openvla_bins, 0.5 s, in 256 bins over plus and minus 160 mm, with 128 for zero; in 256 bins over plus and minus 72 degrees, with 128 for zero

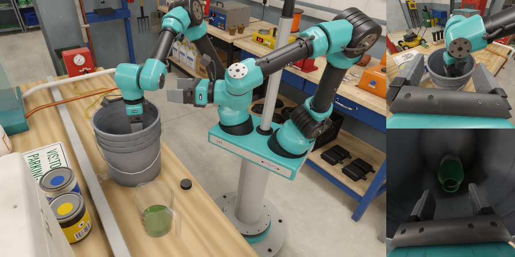R -204 -14 975, 0 81 59, -19 -58 79, 66. L -51 -121 822, -97 -10 22, 24 -45 86, 94. Camera 783, 0 -80 -60

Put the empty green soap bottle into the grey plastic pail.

146 53 93 128 128 128 179 128 128 128 128 128 128 255
